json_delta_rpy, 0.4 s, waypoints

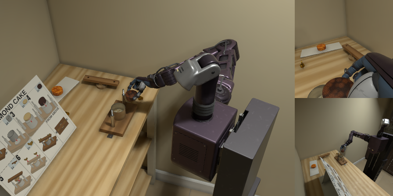R 463 -205 1005, 36 61 -71, 86 -51 -1, 33, tips 13 7 105, 13 67 105, 5 38 53, -9 35 47, -18 35 43. Base. Camera -231 751 2042, 40 -63 -67, -84 -54 -1

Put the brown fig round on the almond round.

{"arm": {"position": {"x": 38.1, "y": 39.2, "z": -33.0}, "rotation": {"roll": 0.0, "pitch": -0.1, "yaw": -0.1}, "grip": 0.22, "thumb": {"thumb_x": -0.3, "thumb_y": 8.2, "thumb_z": -0.9}, "index": {"index_x": 0.9, "index_y": -8.4, "index_z": -0.7}, "middle": {"middle_x": 0.0, "middle_y": 0.1, "middle_z": 0.0}, "ring": {"ring_x": -0.2, "ring_y": 0.2, "ring_z": -0.1}, "little": {"little_x": 0.3, "little_y": 0.0, "little_z": -0.2}}, "base": {"forward": 0.1, "left": 0.0, "turn_left": 0.0}}
